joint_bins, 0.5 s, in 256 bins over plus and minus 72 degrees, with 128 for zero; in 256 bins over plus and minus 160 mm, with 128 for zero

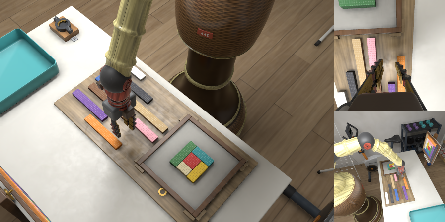R joints 9 43 33 74 0 29 -81, 651 -102 63, 0 0 -100, 95 -32 0, 39. Torso joints 376. Base. Camera 1104 232 1093, -48 -19 -86, -42 91 3

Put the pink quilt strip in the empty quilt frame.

127 123 128 132 128 129 129 75 128 128 128 128
